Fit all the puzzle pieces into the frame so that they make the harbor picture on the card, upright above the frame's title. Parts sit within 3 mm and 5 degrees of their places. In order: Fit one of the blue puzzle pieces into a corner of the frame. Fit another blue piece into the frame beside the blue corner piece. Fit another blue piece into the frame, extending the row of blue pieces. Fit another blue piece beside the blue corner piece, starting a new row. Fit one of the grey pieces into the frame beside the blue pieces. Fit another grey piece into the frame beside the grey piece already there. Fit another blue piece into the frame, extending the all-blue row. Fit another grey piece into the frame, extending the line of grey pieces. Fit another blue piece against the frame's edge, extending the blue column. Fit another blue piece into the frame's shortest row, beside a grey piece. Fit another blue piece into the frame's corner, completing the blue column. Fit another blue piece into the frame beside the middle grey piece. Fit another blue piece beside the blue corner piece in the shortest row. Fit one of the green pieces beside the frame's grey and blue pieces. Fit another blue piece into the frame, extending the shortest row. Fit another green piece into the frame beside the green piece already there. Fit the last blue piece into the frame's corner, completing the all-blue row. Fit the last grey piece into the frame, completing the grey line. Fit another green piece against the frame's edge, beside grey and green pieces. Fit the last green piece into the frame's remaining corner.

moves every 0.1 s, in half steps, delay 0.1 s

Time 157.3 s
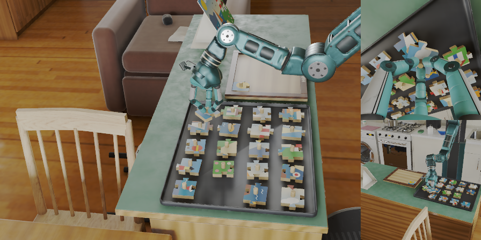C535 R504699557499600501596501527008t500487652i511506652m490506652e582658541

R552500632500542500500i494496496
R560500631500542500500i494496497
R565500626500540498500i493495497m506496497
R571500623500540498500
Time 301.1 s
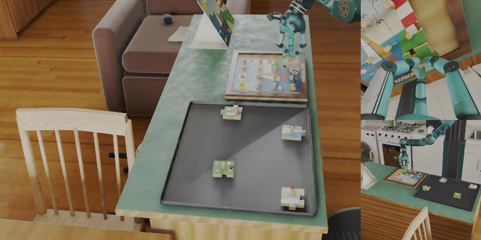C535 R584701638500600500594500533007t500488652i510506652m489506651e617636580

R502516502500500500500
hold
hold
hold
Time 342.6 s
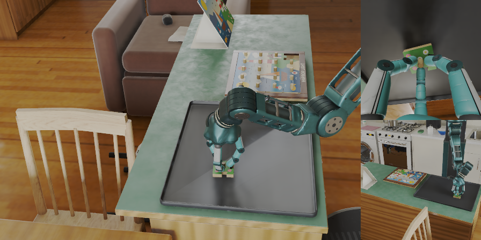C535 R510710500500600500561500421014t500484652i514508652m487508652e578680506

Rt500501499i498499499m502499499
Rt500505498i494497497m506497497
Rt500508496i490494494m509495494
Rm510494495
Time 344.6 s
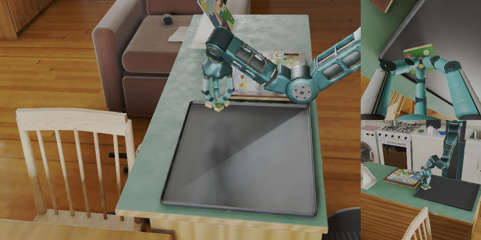C535 R512699570497600500501500400007t500488651i511506651m490506651e570674537

R557498635500538500500
R566498630500538500500
R575500628502536500500
R582500623502536500500
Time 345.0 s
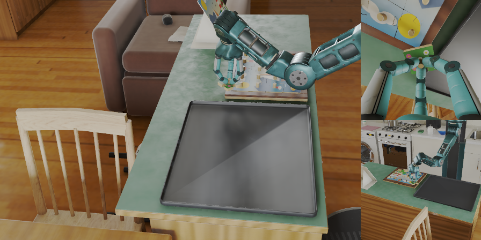C535 R525699599497600500474500404007t500488651i511506651m490506651e573672553

R589500616500536500500
R596500611500536498500
R601500605500536498500
R608500598500536498500
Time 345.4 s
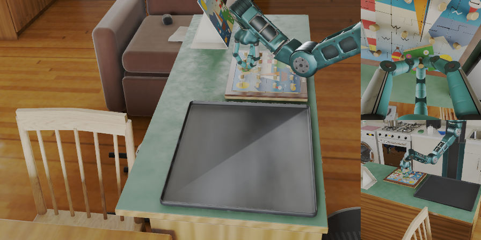C535 R545699624498600501449500414007t500488651i511506651m490506651e581670567

R613498593500536498500
R618498586500536498500
R621500576500536498500
R613500563500532498500
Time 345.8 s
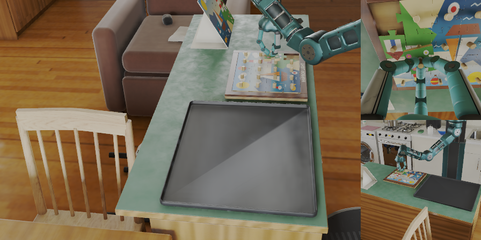C535 R569699643499600501428500431007t500488651i511506651m490506651e591667579

R597500550498526498500
R564510531498516498500
R534518516500508498500t500507497i492494495m508495496
R512518504502504500500i492494495
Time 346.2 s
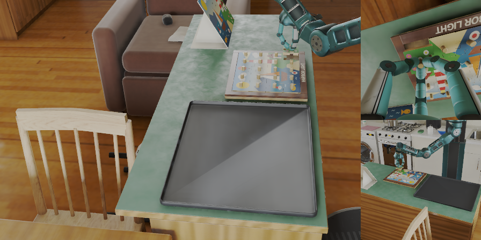C535 R587701652500600499418500443007t500488651i511506651m490506651e600665587

R502516500i492494495
Ri492494495
Ri492493495
Ri492493495
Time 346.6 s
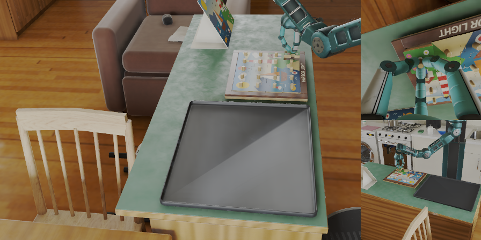C535 R588704653500600500417500444007t500488652i511506651m490506652e601666587

Ri492493495
Ri492493495
R500502500500498500500i492493495
R498504500500496500500i492493495
R500506500500496500500i492493495
R500510498i492493495
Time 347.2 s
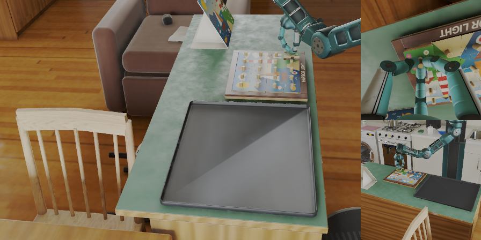C535 R588704653500600500418500443007t500488652i511506651m490506652e601667586

R500512498i492493495
R498508500i492493495
R498504502i492493495
R498506502i492493495
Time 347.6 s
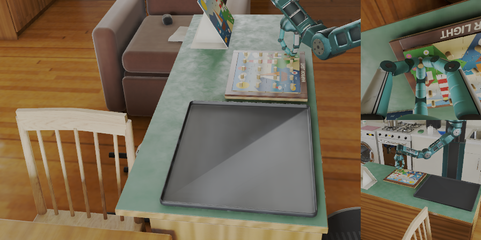C535 R588706653500600500418500442007t500488652i511506651m490506652e602668586

R500508500i492493495
R500510498i492493495
R500510500i492493495
Ri492493495
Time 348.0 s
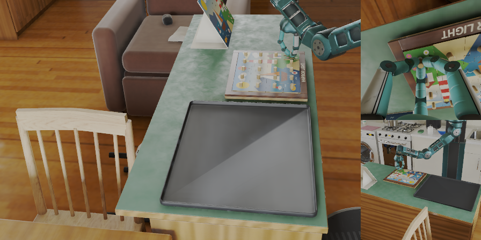C535 R588708653500600500418500443007t500488652i511506651m490506652e602668586

Ri492493495
Ri492493495
Ri492493495
Ri493494496m507496496
Rt500503499i497498499m503498499
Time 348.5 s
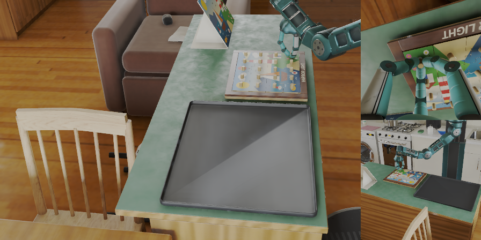C535 R588709653500600500418500442007t500488652i511506651m490506652e602668586

Rt500499500i501500500m499500500
Rt500499500
Rt500498500i501501500m498501500
Rt500498500i502501500m498501500
Rt500496500i504502500m496502500
Rm496502500
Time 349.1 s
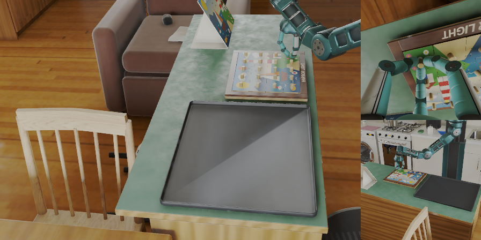C535 R588708653500600500418500442012t500485652i513507652m488507652e602668586

Rt500497500m496502500
Rt500498500
Ri501501500
hold
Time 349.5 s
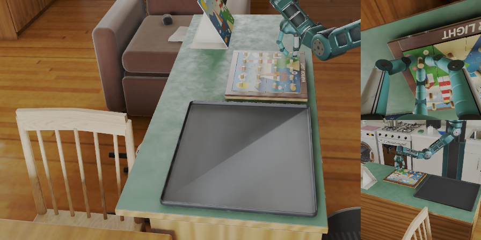C535 R588709653500600500418500442021t500481652i516509652m484509652e602668586

R500498500
R500496500i501500501
R500494500t500497501i502501501m497501501
R500486498t500494500i505503500m494503500
R500476498
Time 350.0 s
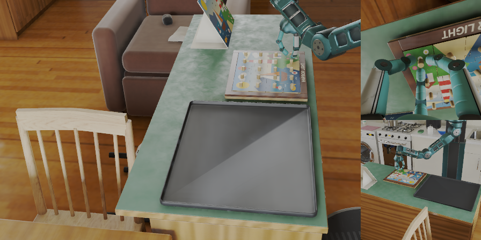C535 R588708653500600500418500442023t500480652i517510653m483510652e602668586

R500452500502498500500
R500424500506498501500t500499500
R500406500510500504500
R500404498512500504500
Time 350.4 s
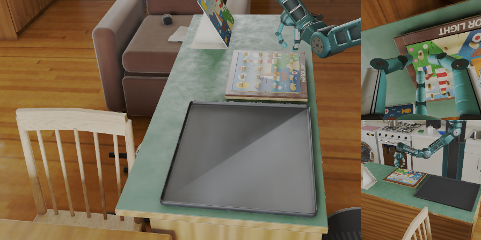C535 R588698653499600502419501442033t500475652i521512652m478513652e601666587

R502414498510500504500
R500432498506500503500
R500454500
R500472500
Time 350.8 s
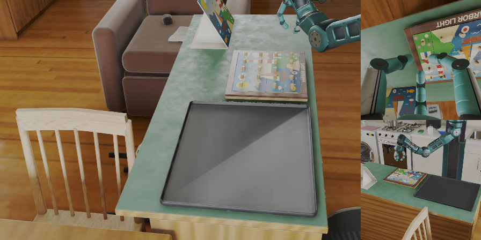C535 R588680653496599509419503442034t500475652i522513652m478513652e599662589

R500488500
R500496500
hold
hold
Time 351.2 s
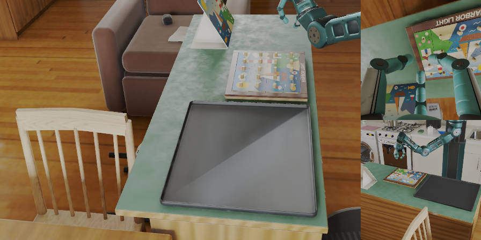C535 R588676653496599509419503442034t500475652i522513652m478513652e599659590

hold
hold
R500500500
hold
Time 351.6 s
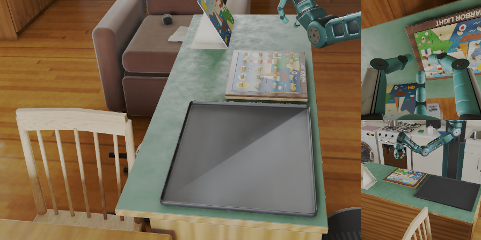C535 R588676653496600509419502442034t500475652i522513652m478513652e599659590

hold
hold
hold
hold
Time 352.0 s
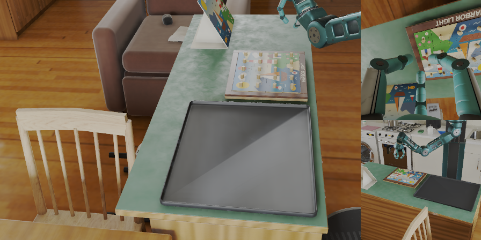C535 R588676653496600509419502442034t500475652i522513652m478513652e599659590

done
